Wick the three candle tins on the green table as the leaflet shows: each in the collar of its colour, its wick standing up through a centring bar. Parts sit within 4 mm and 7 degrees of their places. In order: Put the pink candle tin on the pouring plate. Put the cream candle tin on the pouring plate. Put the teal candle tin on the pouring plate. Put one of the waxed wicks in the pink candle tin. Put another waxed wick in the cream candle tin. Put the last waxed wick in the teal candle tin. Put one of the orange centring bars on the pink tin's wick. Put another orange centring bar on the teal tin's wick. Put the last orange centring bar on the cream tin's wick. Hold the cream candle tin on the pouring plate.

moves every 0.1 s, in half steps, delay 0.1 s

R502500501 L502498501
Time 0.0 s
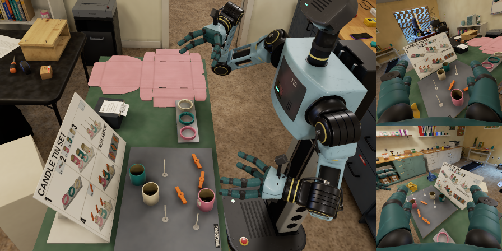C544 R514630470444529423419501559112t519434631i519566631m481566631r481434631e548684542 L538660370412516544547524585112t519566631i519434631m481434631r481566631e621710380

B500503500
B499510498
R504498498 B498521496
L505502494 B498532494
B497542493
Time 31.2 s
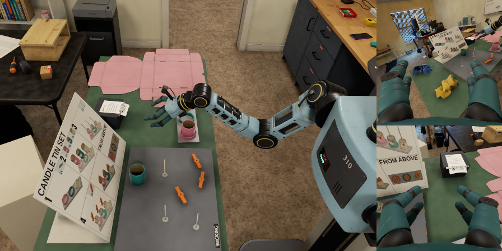C544 R475695463421559516520499598065t519459631i519541631m481541631r481459631e584703449 L543660295417516553555524580112t519566631i519434631m481434631r481566631e627710297

R469496392498446496500
R472498391498446496500
R474498388499446494500
R477496388499446494500
R478496389499446494500
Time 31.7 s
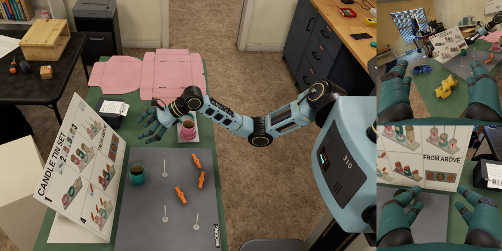C544 R469695441422562487483499599065t519459631i519541631m481541631r481459631e578699448 L543660295417516553555524580112t519566631i519434631m481434631r481566631e627710297

R479498384500448497500
R479504382500452497500
R480514387500462497500
R485530404
R490540430
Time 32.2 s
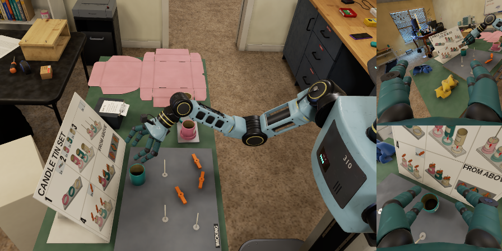C544 R464696416434564462450500587065t519459631i519541631m481541631r481459631e570694444 L543660295417516553555524580112t519566631i519434631m481434631r481566631e627710297

R496542462
R499534484
hold
hold
hold
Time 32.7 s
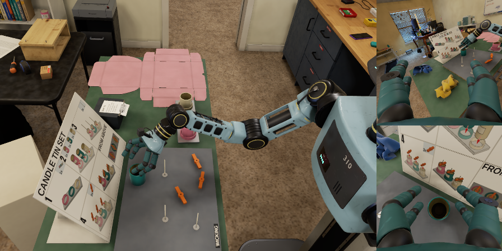C544 R463703409435564460448500585065t519459631i519541631m481541631r481459631e570694440 L543660295417516553555524580112t519566631i519434631m481434631r481566631e627710297

hold
hold
R503514500
R503530500
R503542500
R503544500
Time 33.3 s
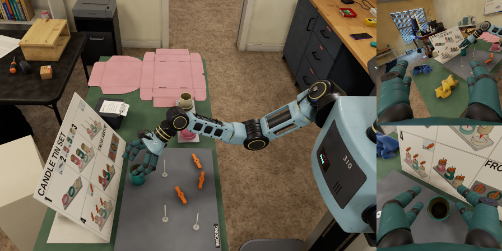C544 R463706409435564460448500585065t519459631i519541631m481541631r481459631e570695440 L543660295417516553555524580112t519566631i519434631m481434631r481566631e627710297

R503536500
R502528501
R502518501
hold
hold
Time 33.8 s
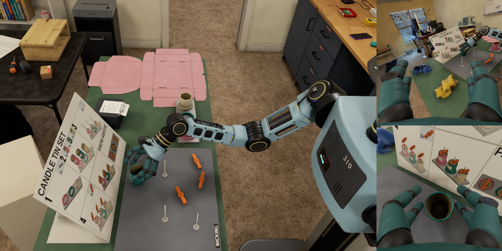C544 R463712409435564460448500585065t519459631i519541631m481541631r481459631e572696439 L543660295417516553555524580112t519566631i519434631m481434631r481566631e627710297

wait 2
Rt500505500i500494500m500495500r500505500
hold
Rt500505500m500495500r500505500
Rt500505500i500495500m500495500r500505500
Rt500504500m500495500r500505500
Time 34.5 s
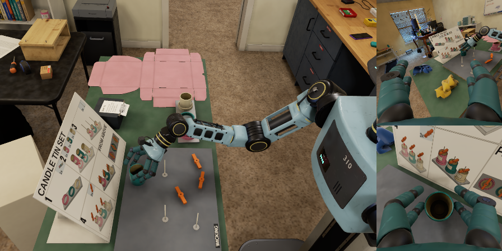C544 R463712409435564460448500585055t519464631i519536631m481537631r481463631e572696439 L543660295417516553555524580112t519566631i519434631m481434631r481566631e627710297

Ri500496500
Ri500497500
hold
R503486502
R504464505
R501446526500502500500
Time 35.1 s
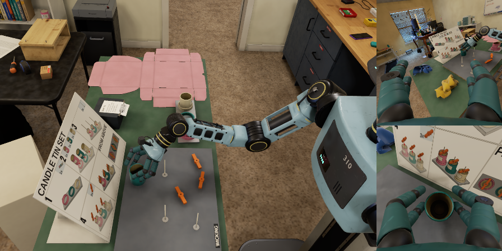C544 R463712409435564460448500585048t519467631i519531631m481534631r481465631e572696439 L543660295417516553555524580112t519566631i519434631m481434631r481566631e627710297

R498436559500508500500i500501500r500503500
R496446585500518500500m500497500r500504500
R496460599500532500500m500496500
R497478598500542500500r500505500
R498488596500548500500m500495499e512508517
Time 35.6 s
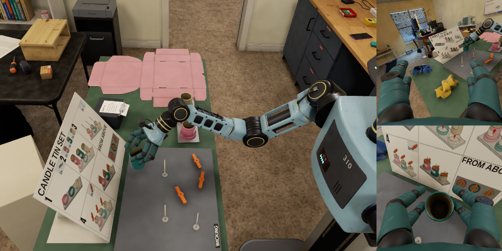C544 R462702422431565467457500590048t519467631i519532631m481534631r481466631e571694443 L543660295417516553555524580112t519566631i519434631m481434631r481566631e627710297

R499494592500552503500e515508514
R503498590500552503500m500494499r500505499e514510508
R510498587502552501500r500506499e515510504
R515498586500552500500
R522498587500554500500m500494499r500507499
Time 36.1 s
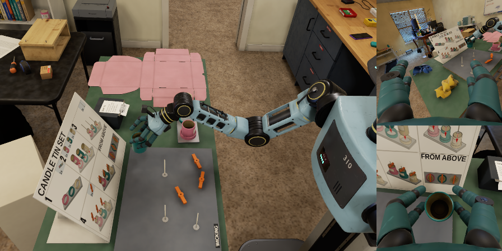C544 R462701440424564492490500599048t519468631i519532631m481534631r481466631e574696445 L543660295417516553555524580112t519566631i519434631m481434631r481566631e627709297

R529500584500554500500m500493499
R537498580502554501500r500507499
R544500578502554501500
R549498574502554501500m500492499r500508499
R553500572500554500500
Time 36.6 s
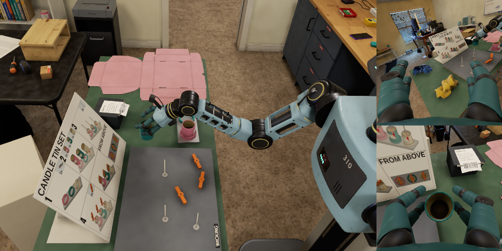C544 R467701455425564517522501598048t519468631i519532631m481534631r481466631e577699445 L543660295417516553555524580112t519566631i519434631m481434631r481566631e627709297

R557500568500552500500
R561500566501552498500m500491499r500509499
R563498562501554498500e514510495
R567498560501554498500
R570500557501554498500m500490499r500510498
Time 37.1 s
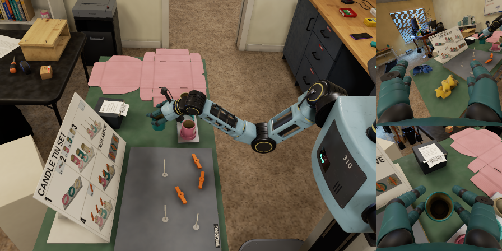C544 R478701470435564541554501584048t519468631i519532631m481534631r481466631e581702443 L543660295417516553555524580112t519566631i519434631m481434631r481566631e627709297

R571500556503554500500
R571500556503554500500
R571500556500554500500r500510498
R572500557500552500500m500489499r500511499
R576500559500550500500
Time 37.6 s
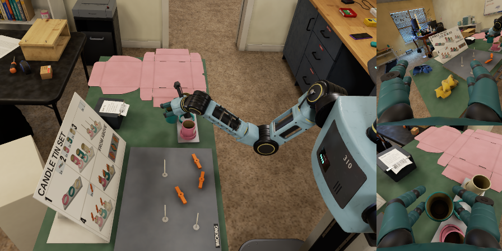C544 R493701483456564563582501557048t519468631i519532631m481534631r481467631e583703442 L543660295417516553555524580112t519566631i519434631m481434631r481566631e627710297

R577506558501542498500m500488499e516506509
R574514555501532498500m500488498
R559524544r500512498
R538530529m500488498
R519528514
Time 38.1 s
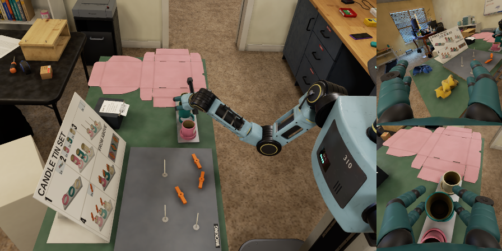C544 R506703493472564572593500536048t519468631i519532631m481533631r481466631e587705443 L543660295417516553555524580112t519566631i519434631m481434631r481566631e627709297

Rm500488498
R504508501500502500500m500487498r500513498
R503502500
Rm500487497
Rr500514497
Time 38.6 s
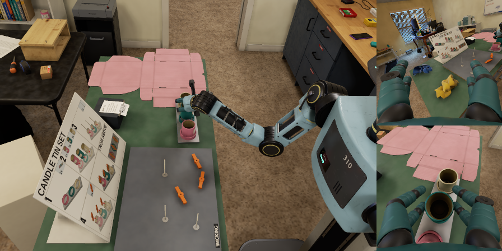C544 R508706494473564572594500535048t519468631i519532631m481533631r481466631e590706443 L543660295417516553555524580112t519566631i519434631m481434631r481566631e627709297

R500502500
R500508500501496498500m500487497
R500518500501492498500m500486497r500514497
R503524500r500514497
R503528500
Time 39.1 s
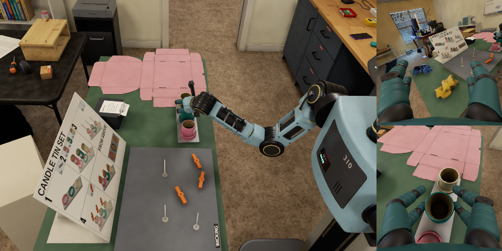C544 R508707494473564572593499536048t519468631i519532631m481533631r481467631e590707443 L543660295417516553555524580112t519566631i519434631m481434631r481566631e627709297

R503526500m500485497r500515497
R502522501
R502514501
hold
Rr500516497
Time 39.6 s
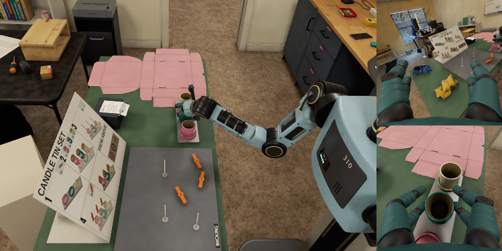C544 R508712494471563572593499538048t519468631i519532631m481533631r481467631e593708442 L543660295417516553555524580112t519566631i519434631m481434631r481566631e627709297

Rm500484497
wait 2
Rt500491500i500509500m500493499r500507499
Rm500495500r500505499
Rm500496500r500504499
Rm500497500r500502500
Rm500498500r500501500
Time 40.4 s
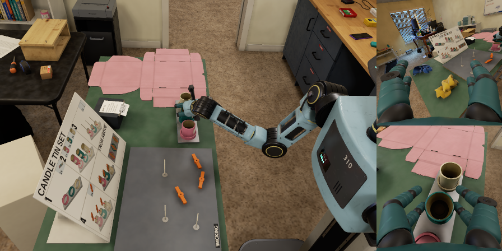C544 R508712494471564572593499538062t519460631i519539631m481534631r481466631e593708442 L543660295417516553555524580112t519566631i519434631m481434631r481566631e627709297

Rm500499500r500499500
Rm500501500r500499500
Rm500502500r500498500
Rm500503500r500497500
Rm500504500r500495500
R503492500m500504500
R503478500m500504500r500496500
R503464500
R502454501e482492511
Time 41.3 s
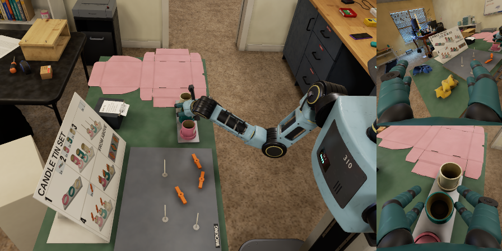C544 R508712494471564572593499538066t519459631i519541631m481539631r481461631e592708442 L543660295417516553555524580112t519566631i519434631m481434631r481566631e627709297

R502452501
R502454501501500498500
R502466501
hold
R502490501
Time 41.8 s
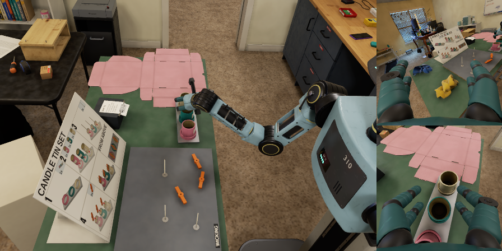C544 R508703494471564572592499538066t519459631i519541631m481541631r481459631e589706444 L543660295417516553555524580112t519566631i519434631m481434631r481566631e627710297

hold
hold
hold
R504496478500498500500t500506500i500494500m500494500r500506500
R506494452500494500500t500512500i500487500m500488500r500512500
R508492416502484501500t500512500r500512500
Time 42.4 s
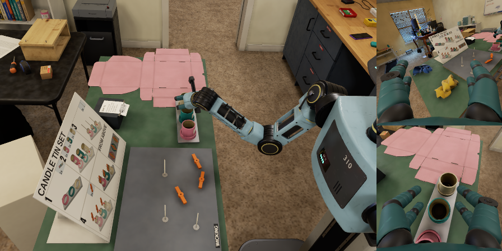C544 R508702494472563572592498538066t519459631i519541631m481541631r481459631e588706444 L543660295417516553555524580112t519566631i519434631m481434631r481566631e627710297

R508488393500474503500t500512500i500488500m500488500r500512500e531516468
R510488377500464503500t500512500i500488500m500488500r500512500e542518471
R509488374502456501500t500512500i500488500m500487500r500512500e545516476
R509490372502452501500t500503499i500496499m500495499r500504499e546516479
R506488372502450501500t500511496i500484495m500483494r500517495e542514481
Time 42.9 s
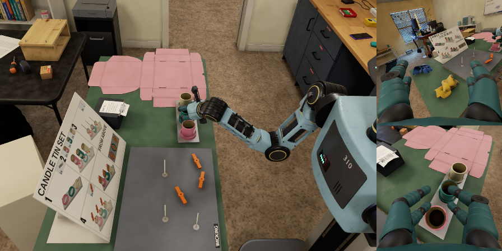C544 R509700474459562566584499554027t519479631i519522631m481523631r481477631e595709438 L543660295417516553555524580112t519566631i519434631m481434631r481566631e627710297

R503488370500448503500t500503499i500496499m500495499r500504499e536510482
R500488370500448503500t500513496i500483494m500482493r500518494e529508484
R497488370500448503500t500499502i500503502m500503502r500498502e522506487
R494488371500448503500t500504499i500493498m500493498r500508498e516504489
R490488373500446503500t500494503i500507504m500508504r500493504
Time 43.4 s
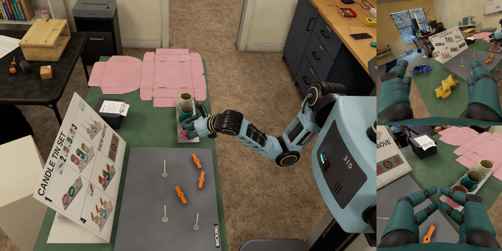C544 R509698448438561549562499579003t519490628i519509627m481508627r481491628e602711435 L543660295417516553555524580112t519566631i519434631m481434631r481566631e627710297

R488488373500446503500
R483488372500446503500t500496502m500507503
R480488373500448503500r500496501e486496489
R475488374498448503500e478494489
R472488374498446503500i500501500e470492490
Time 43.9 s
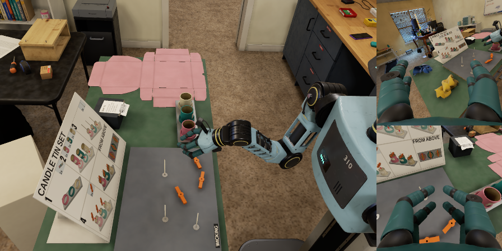C544 R505695423423559525531499595015t519484631i519515631m481515631r481485631e602711432 L543660295417516553555524580112t519566631i519434631m481434631r481566631e627710297

R468488376498446503500e465490486
R464488378499446504500e461488486
R463488380499446504500e456486485
R461488378498446503500e452482484
R460486380498450503500
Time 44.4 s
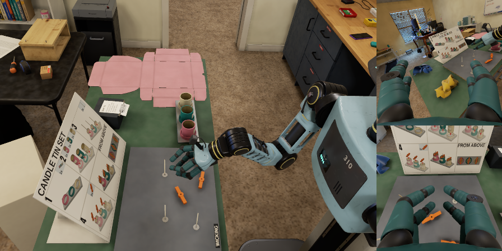C544 R499693397418558497496499600016t519484631i519516631m481516631r481484631e595709429 L543660295417516553555524580112t519566631i519434631m481434631r481566631e627709297

R460488383498454503500
R465498396498466503500
R473510412499476502500
R483522442
R491526468499492502500
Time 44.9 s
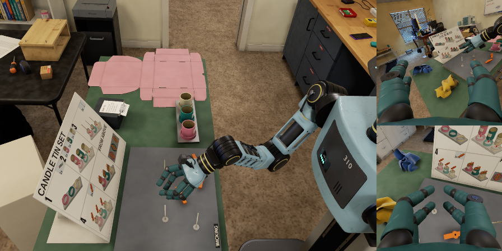C544 R491692375421557475469499595016t519484631i519516631m481516631r481484631e586705424 L543660295417516553555524580112t519566631i519434631m481434631r481566631e627709297

R498522489
hold
hold
hold
hold
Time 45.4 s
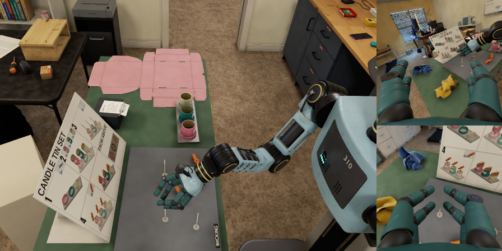C544 R490696371422556472466500594016t519484631i519516631m481516631r481484631e587705423 L543660295417516553555524580112t519566631i519434631m481434631r481566631e627709297

hold
hold
R500498503
R499498504
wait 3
R502512504
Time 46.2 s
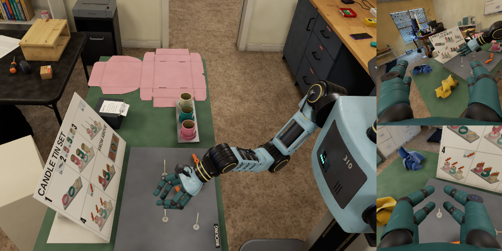C544 R490696371422556472466500594016t519484631i519516631m481516631r481484631e587705423 L543660295417516553555524580112t519566631i519434631m481434631r481566631e627709297

R502526504
R502538504
R502542504e513508512
R500534503e509506512
R502526501
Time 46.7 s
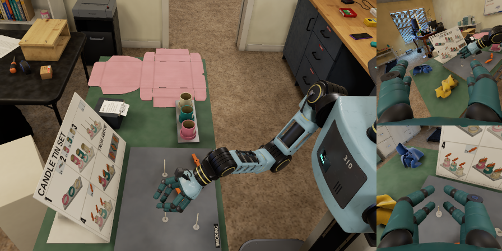C544 R490701371422556472466500594016t519484631i519516631m481516631r481484631e589706424 L543660295417516553555524580112t519566631i519434631m481434631r481566631e627709297

R502516501
hold
hold
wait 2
R503500502
R506500502
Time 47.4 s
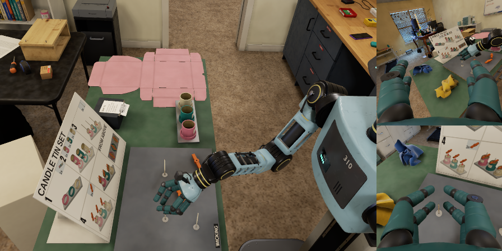C544 R490704371422556472466500594016t519484631i519516631m481516631r481484631e590707425 L543660295417516553555524580112t519566631i519434631m481434631r481566631e627710297

hold
hold
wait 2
Rt500505500i500495500m500495500r500505500
hold
Rt500505500i500495500m500495500r500505500
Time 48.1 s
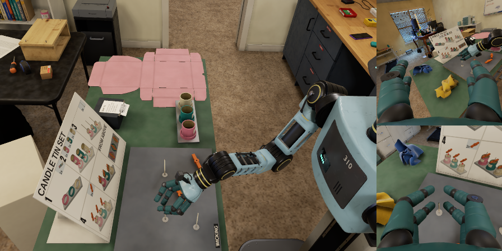C544 R490705371422556472466500594016t519484631i519516631m481516631r481484631e590707425 L543660295417516553555524580112t519566631i519434631m481434631r481566631e627710297

Rt500505500i500495500m500495500r500505500
Rt500505500i500495500m500495500r500505500
Rt500505500i500495500m500495500r500505500
R503488502t500504500i500495500m500495500r500505500
R502466504t500502499i500497499m500496498r500503498
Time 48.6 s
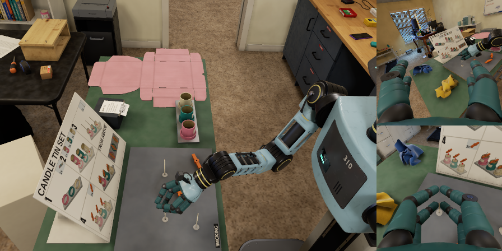C544 R490705371422556472466500594000t519493631i519508631m481508632r481491632e590707425 L543660295417516553555524580112t519566631i519434631m481434631r481566631e627710297

R506446522500502500500i500498498r500503498
R512434551500504500500
R518436583500508500500
R523448610500512500500e508506543
R526462625500516500500e516510552
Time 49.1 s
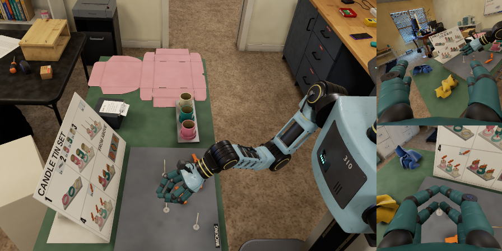C544 R491696377422556473468500595000t519494631i519507631m481508631r481491631e589706426 L543660294417516553555524580112t519566631i519434631m481434631r481566631e627710297

R528472633500518500500m500497499e522512557
R528478636500518500500e528510556
R528482636501520498500e530508553
R528482636503520500500e530506553
R528484636503520500500
